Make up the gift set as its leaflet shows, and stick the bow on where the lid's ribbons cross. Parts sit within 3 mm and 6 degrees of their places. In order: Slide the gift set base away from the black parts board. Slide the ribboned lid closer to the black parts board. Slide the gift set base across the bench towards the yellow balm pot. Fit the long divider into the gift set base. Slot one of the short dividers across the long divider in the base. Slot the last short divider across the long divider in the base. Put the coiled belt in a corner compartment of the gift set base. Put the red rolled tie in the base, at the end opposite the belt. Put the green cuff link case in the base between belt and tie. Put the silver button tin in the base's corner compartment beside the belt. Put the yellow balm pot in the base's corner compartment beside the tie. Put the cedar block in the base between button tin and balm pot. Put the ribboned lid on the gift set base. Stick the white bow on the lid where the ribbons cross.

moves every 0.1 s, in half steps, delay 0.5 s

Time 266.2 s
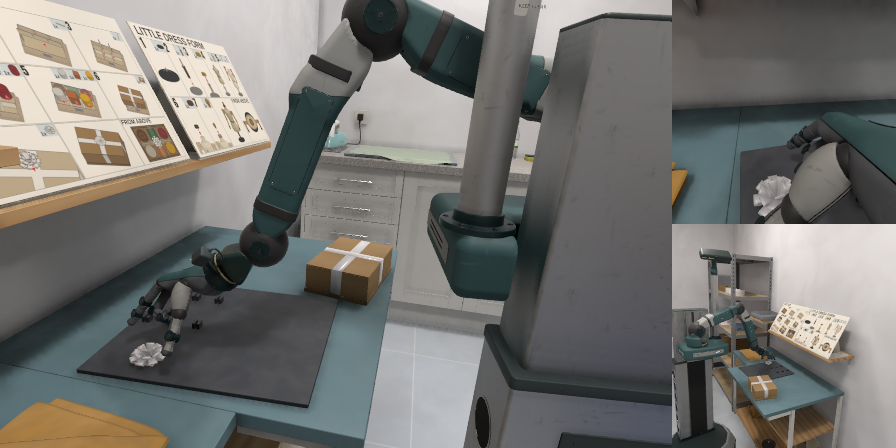C517 R429597394460579454425500566072t515488623i515606624m506544575e511478400

R500540503t500508500i500490500
R501536502t500502500i500496500
R500520500498502501500t500501500
R500506500t500505500i500498500
R503500500500500500500t500511500i500492501m500500498
Rt500500499i500498500m500499500
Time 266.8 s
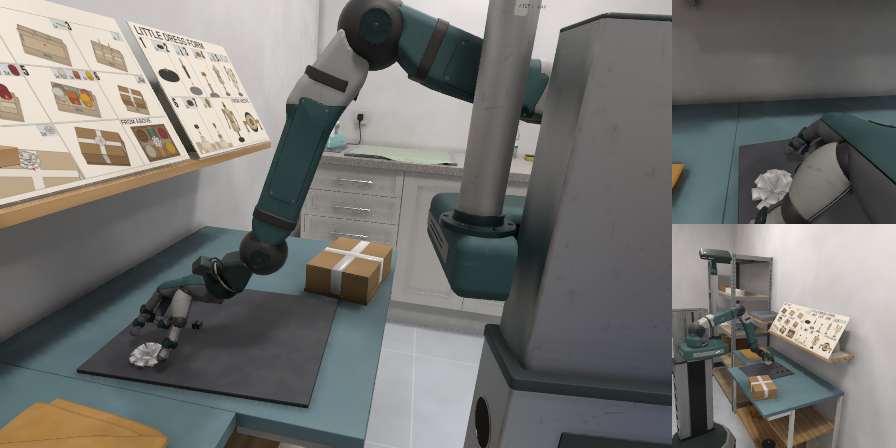C517 R429602394460579454425500566050t515503625i515594626m506544574e510481400

R500500500t500502500i500498500
Rt500506500i500495499m500500501
Rt500512500i500491499
Ri500490500
Rt500499500i500499500
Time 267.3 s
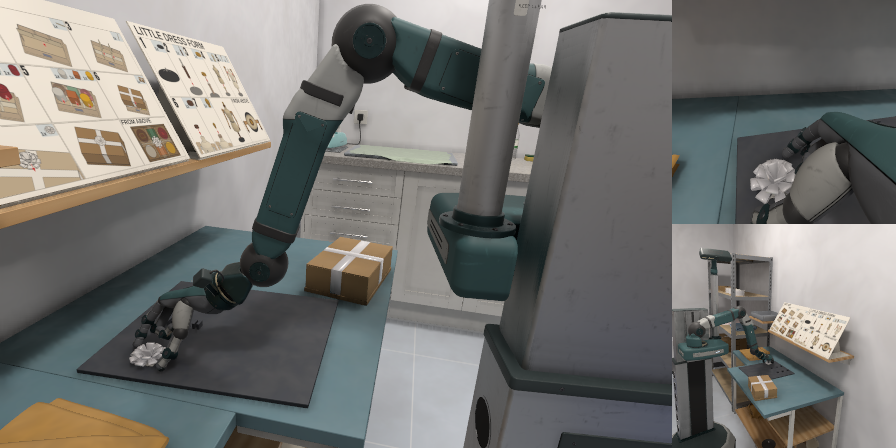C517 R430606394459579454425500566040t515510625i515587626m506544573e508485400

Rt500505499i500494500m500500498
Rt501511498i501488498m500500497
Rt501514498i501486498m500500497
Rt501517498i501483498m500500497
Rm500500497
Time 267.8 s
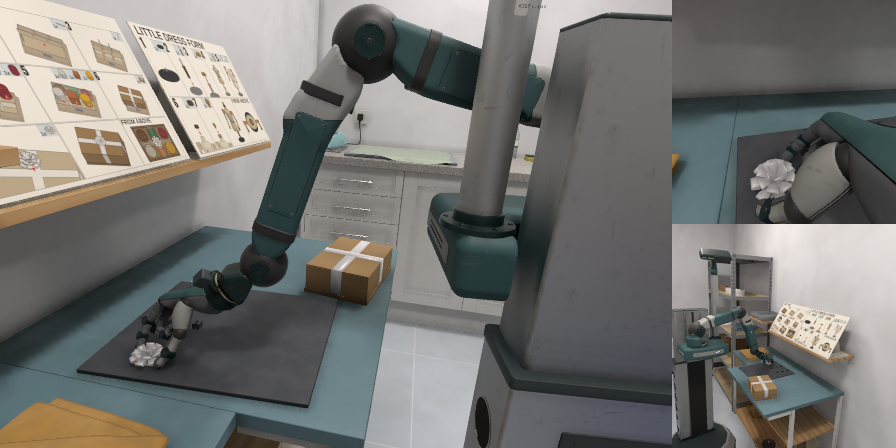C517 R429606394459579454425500566031t515516625i515581626m506544574e508485400

Rm500500497
Rt501516497m500500497
hold
R501498502m500500497
R503478503
R504456505i502483497m500500497
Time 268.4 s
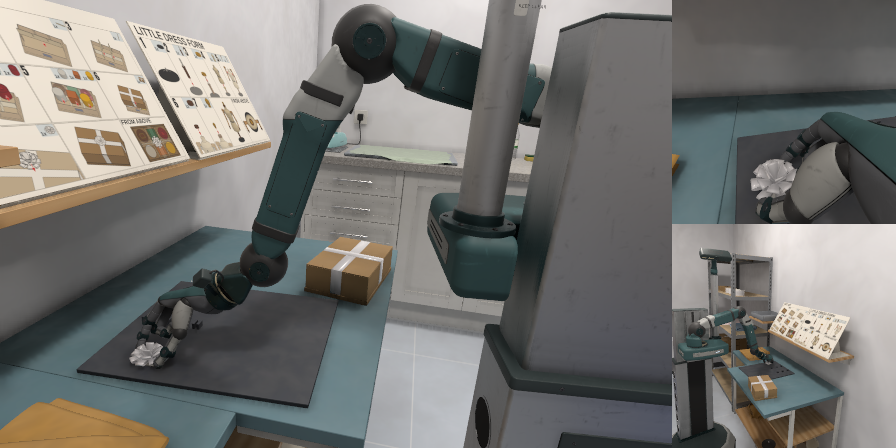C517 R429606394459579454425500566030t515517625i515579626m506544569e508485400

R513432518500504500500
R522422536500506500500
R535430557500510500500m500501499
R544448575500516500500
R553470586500518500500
R559488592500520500500
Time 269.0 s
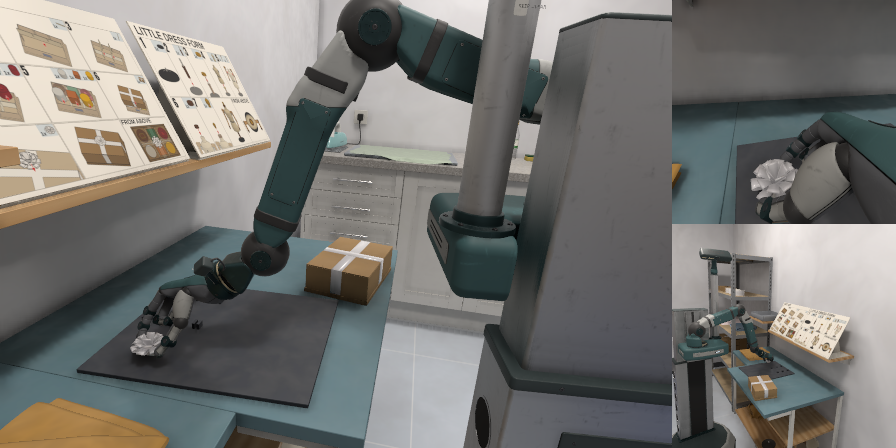C517 R430601395459579454425500567030t515517624i515579626m506544565e510481401

R561498592500520500500
R563500594500520500500
R566500591502522499500
R570500590499522498500
R573500587500522500500
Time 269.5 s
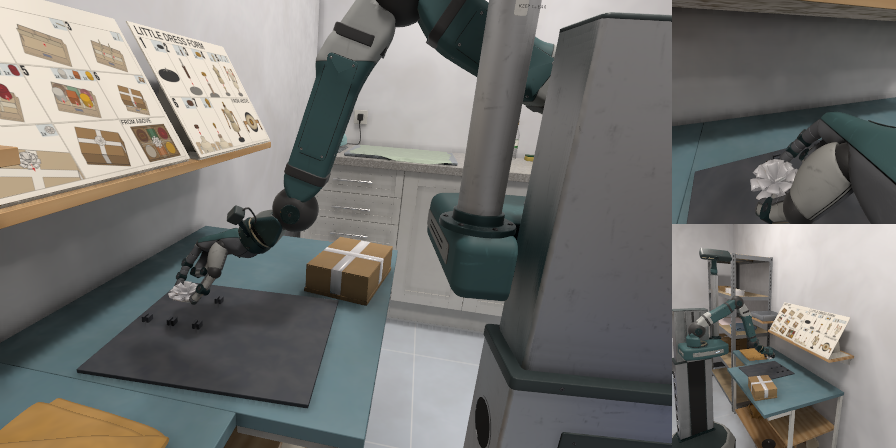C517 R441586414453578460435500576030t515516624i515579625m506545563e518465408

R575502586500522500500
R578502584502522499500
R581500581500524500500
R584500578500524500500
R585500577500524500500
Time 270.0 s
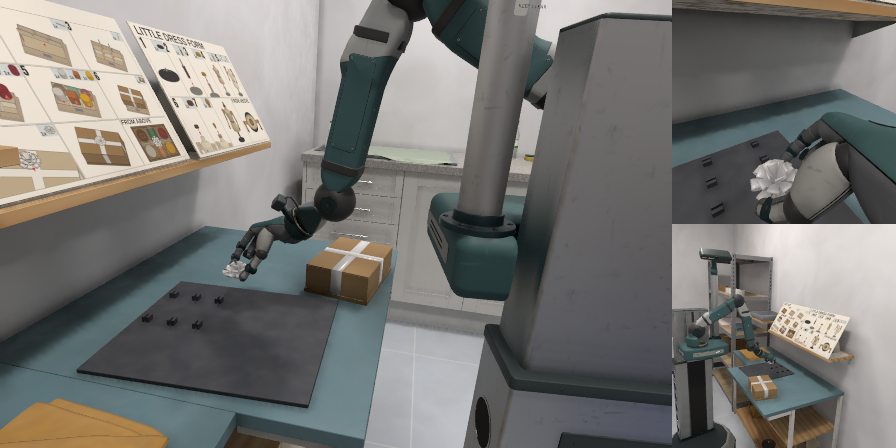C517 R458585438446578469451500587030t515516624i515579625m506545563e524461421

R587500573500524500500
R590500571500526500500
R593502568500526500500
R594502565502526499500
R593500561502526499500
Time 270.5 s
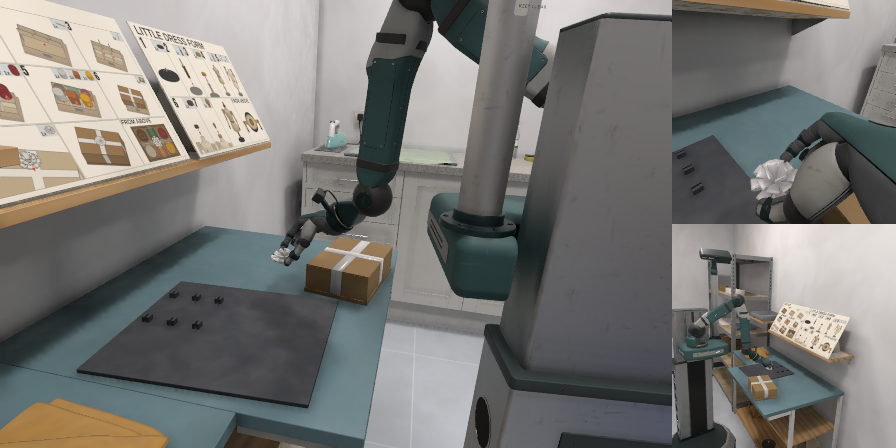C517 R479585459441578481470500595030t515516624i515579625m506545563e532459433

R589500556499526498500
R573500546500520500500
R553500532502514499500
R528500518
R511500507
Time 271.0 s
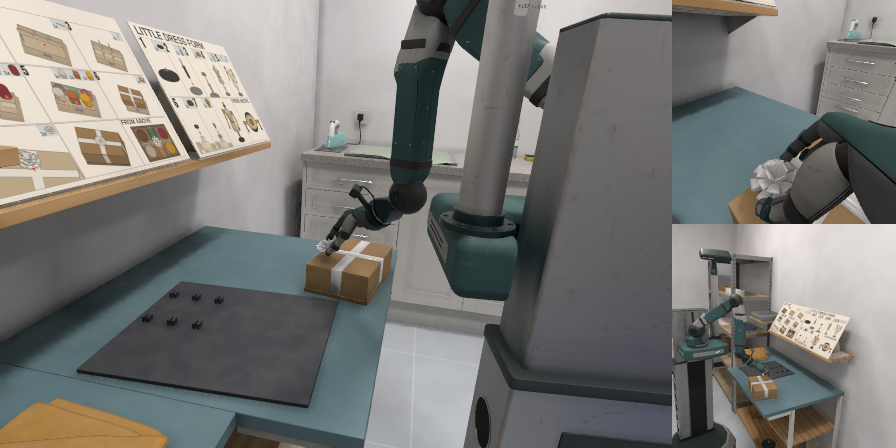C517 R502586477438578496493500600030t515516624i515579625m506545563e542458445

R504500502500502500500
hold
hold
R498512501502500499500
R497524500503498500500
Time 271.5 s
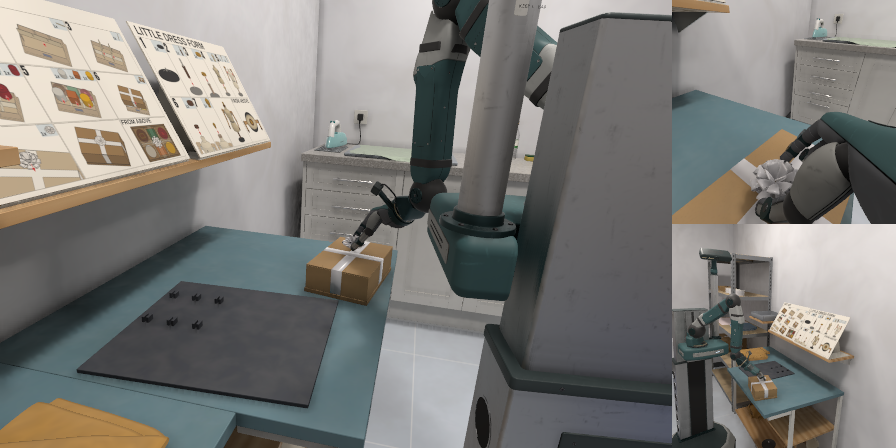C517 R516585486438579504507500600030t515516624i515579625m506545563e551458451

R497526500
R500520500
R500514500
R500508500
hold
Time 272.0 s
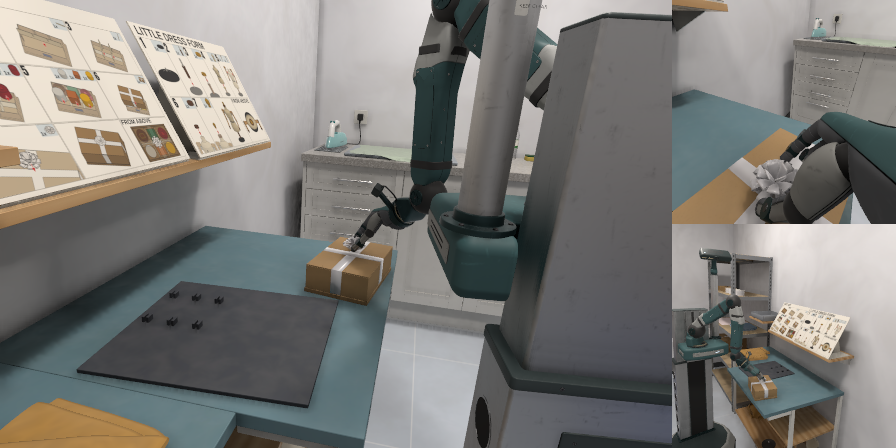C517 R516587486438579504507500600030t515516624i515579625m506545563e551459452

R500504500
hold
R500502500
Rt499516498
hold
hold
R500500500
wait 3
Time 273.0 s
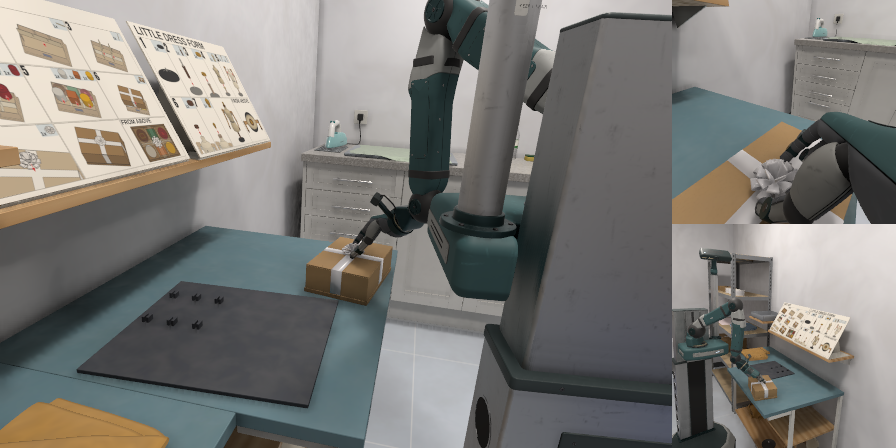C517 R516591486438578505507499600030t515516624i515579625m506545563e548464455

R500500500
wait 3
Rt500512499i501489499
Rt500503500i500497500
Rt500499500i500501500
Rt500497500i500503500
